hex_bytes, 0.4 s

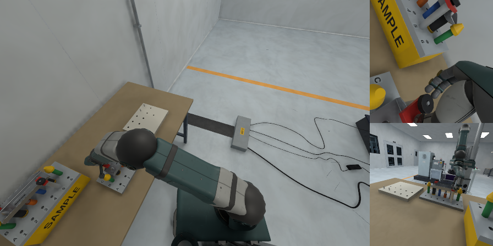R -475 753 268, 1 97 24, -100 0 2, 40, tips 15 19 124, 24 75 125, 6 75 125. Base. Head 0 54. Camera 898, 0 81 59, 100 0 0

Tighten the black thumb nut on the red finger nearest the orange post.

7FC8087F68017ED7F6AAF80183F8008037D47FF7FF7C78007FE800802800800
